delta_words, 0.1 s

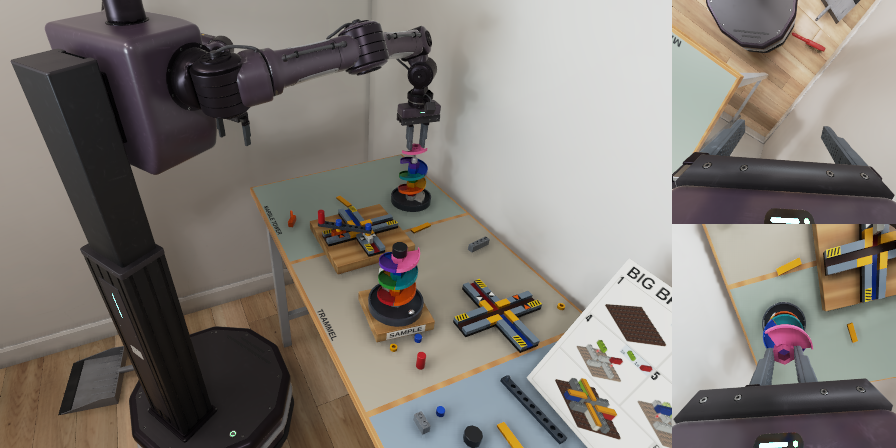R 219 602 1203, 0 100 0, -97 0 -24, 28. L -353 666 1405, 0 100 0, -81 0 58, 110. Base. Camera 797, -1 59 81, 100 2 0

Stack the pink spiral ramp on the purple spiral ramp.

R left 1 close 5 L right 0 B500500500
